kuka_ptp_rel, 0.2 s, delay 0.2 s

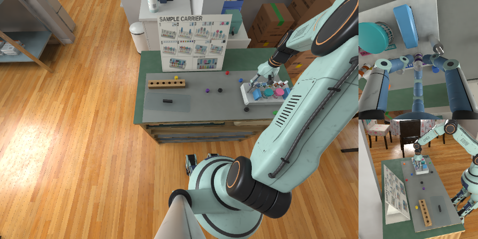R joints 29 36 89 4 48 -77, 468 -270 905, -1 -1 -100, 70 72 -1, 22, tips 0 -19 146, 16 9 146, -17 9 146. Torso joints 270. Base. Camera 29 208 1493, 36 -2 -93, -4 -100 0

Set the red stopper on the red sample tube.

PTP_REL {A1 0.08, A2 -1.02, A3 -0.31, A4 -0.08, A5 1.33, A6 0.05}
GRIP(22.2)
